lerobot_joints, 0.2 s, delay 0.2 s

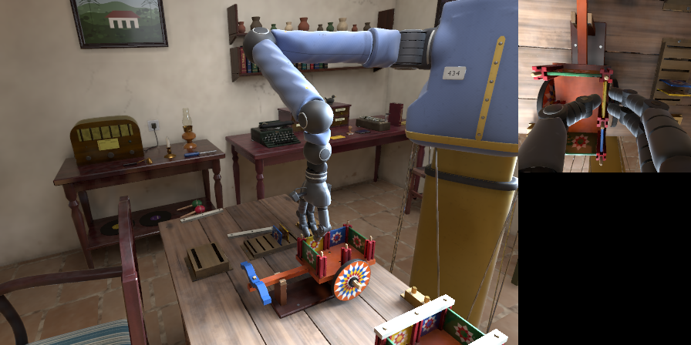R joints 97 41 -122 113 -64 -6 -89, 664 -244 172, 0 -2 -100, -38 -93 2, 11, tips 0 -18 177, 15 16 178, -15 16 178. Torso joints 919. Base. Camera 1353 223 676, -66 -67 -34, -70 71 -4
{"j1.pos": 97.4, "j2.pos": 41.3, "j3.pos": -121.7, "j4.pos": 113.1, "j5.pos": -64.5, "j6.pos": -5.5, "j7.pos": -88.7, "grip.pos": 7, "thumb_x.pos": 0.0, "thumb_y.pos": -17.7, "thumb_z.pos": 176.6, "index_x.pos": 15.2, "index_y.pos": 16.0, "index_z.pos": 177.9, "middle_x.pos": -15.2, "middle_y.pos": 16.1, "middle_z.pos": 178.2, "t1.pos": 919.4, "forward.pos": 0.0, "left.pos": 0.0, "turn_left.pos": 0.0}

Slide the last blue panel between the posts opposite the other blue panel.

{"j1.pos": 99.1, "j2.pos": 44.9, "j3.pos": -121.0, "j4.pos": 115.0, "j5.pos": -66.2, "j6.pos": -4.5, "j7.pos": -79.6, "grip.pos": 8, "thumb_x.pos": 0.0, "thumb_y.pos": -17.8, "thumb_z.pos": 176.6, "index_x.pos": 15.2, "index_y.pos": 15.5, "index_z.pos": 177.9, "middle_x.pos": -15.2, "middle_y.pos": 16.2, "middle_z.pos": 178.2, "t1.pos": 920.7, "forward.pos": 0.0, "left.pos": 0.0, "turn_left.pos": 0.0}
